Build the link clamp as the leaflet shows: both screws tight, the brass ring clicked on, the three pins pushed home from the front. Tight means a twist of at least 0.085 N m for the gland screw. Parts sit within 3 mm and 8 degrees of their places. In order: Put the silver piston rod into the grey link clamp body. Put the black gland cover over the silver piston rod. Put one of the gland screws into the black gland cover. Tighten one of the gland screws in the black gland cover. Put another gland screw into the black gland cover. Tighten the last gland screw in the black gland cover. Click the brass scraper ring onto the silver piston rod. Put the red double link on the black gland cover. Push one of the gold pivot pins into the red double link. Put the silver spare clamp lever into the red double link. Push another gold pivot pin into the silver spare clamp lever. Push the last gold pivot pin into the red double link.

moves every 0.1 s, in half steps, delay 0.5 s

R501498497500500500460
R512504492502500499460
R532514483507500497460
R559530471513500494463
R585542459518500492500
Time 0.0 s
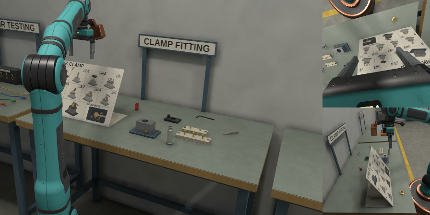C520 R408574617500600500409500541110

R603552450522500490500
R614558446523502489500
R618560445523502489500
R620560444523502488500
R620560444525500487500
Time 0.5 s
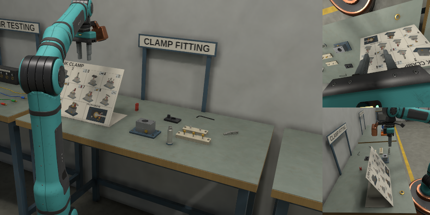C520 R415578614502600505409500541041

R619562443525500487500
R618560444524500486500
R617560443524502486500
R617560443525502488500
R619560443525502487500
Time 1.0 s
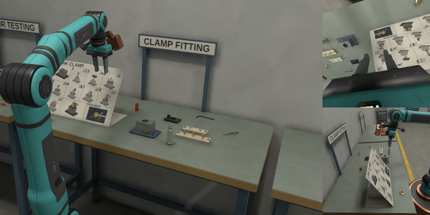C520 R438590604509598520409499542041

R618560444525502487500
R618560444524502485500
R619560444523502485500
R620558442524502486500
R620558442523502487500
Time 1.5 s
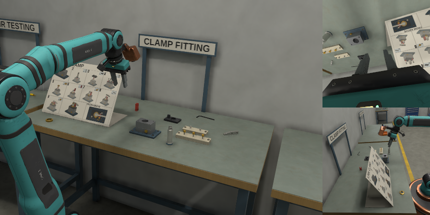C520 R459602594515592535409499542041

R621558442522502487500
R620560444522502487500
R619560443523502488500
R613556444523502488500
R604550449522502489500
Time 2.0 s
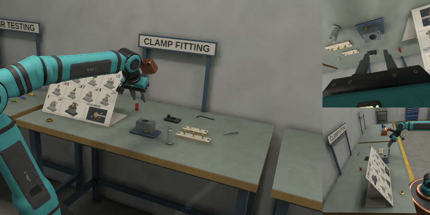C520 R483614584523584550409499542041

R587542456517502489500
R568532467512502493500
R544520475508502494500
hold
hold
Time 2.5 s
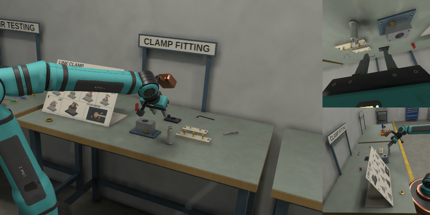C520 R506626573529573562410499543041

hold
hold
R500498500
hold
R500496500
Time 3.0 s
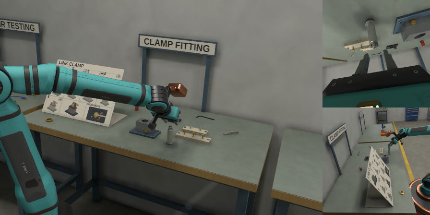C520 R517631567532567567410500543041

hold
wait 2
R496520498
R494542499
R494562499
R497566500
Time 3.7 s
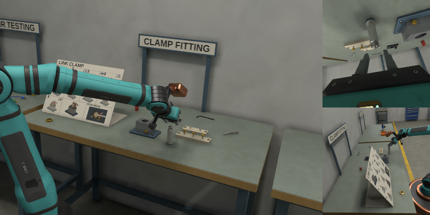C520 R517631568533567567410500544041

R499558498500498500500
R499542498
R499524498
R499510498
hold
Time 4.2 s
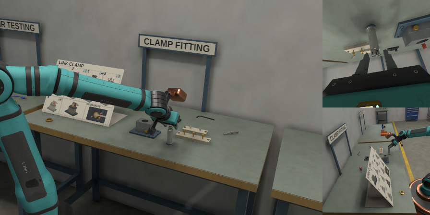C520 R517638568533567567410500544041

R499500498500500500460
hold
hold
hold
hold
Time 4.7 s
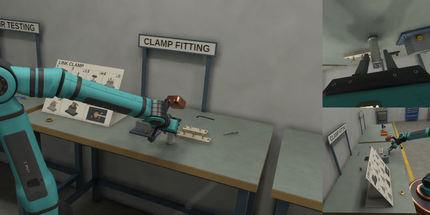C520 R517645568532567567410500543041

hold
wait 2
R499494498
R499482498
R499468498
R499460498
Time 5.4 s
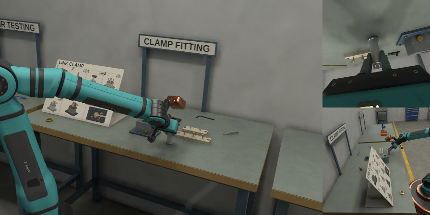C520 R517645568532567567410500543023

R499462498
R499472498
hold
hold
hold
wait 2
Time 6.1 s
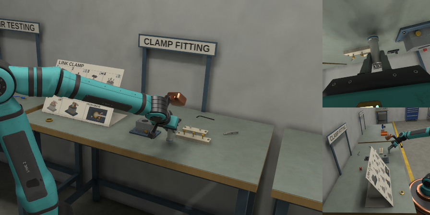C520 R517640568532567567410500543023

hold
R497496497
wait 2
R494478499500502500500
R488458507500506500500
R469446525500518500500
R452446545502528499500
R439452555502536499500
R436456558501536499500
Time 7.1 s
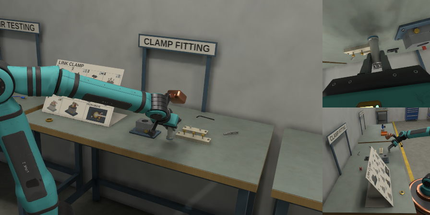C520 R517639568532567567410500543023

R438460557501536499500
R439462556503534500500
R440462555503534500500
R439464555502534501500
R439464556502534501500
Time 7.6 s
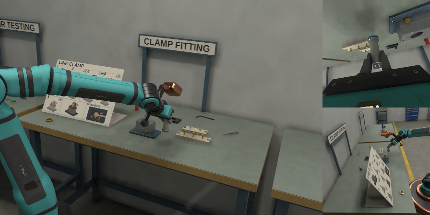C520 R511631573540567562416500554023

R440474553503534499500
R448500545503530499500
R460524535503524499500
R477538521
R488536509
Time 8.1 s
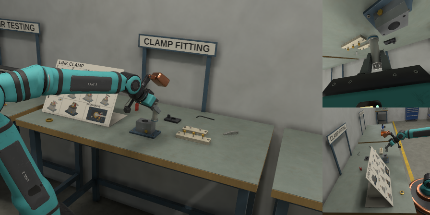C520 R497624586555567549433500574023

hold
hold
hold
R498498499500502500500
hold
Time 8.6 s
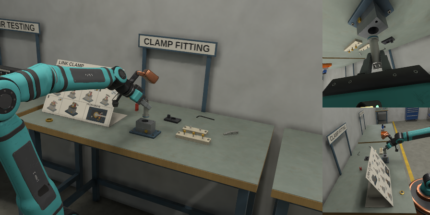C520 R489625594563567540447500585023

hold
hold
R499498497
R498500499501500498500
R498502499
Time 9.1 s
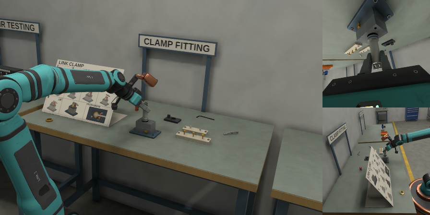C520 R489628594563567540447499585023

R498504499
R499506497
R499508497
hold
hold
hold
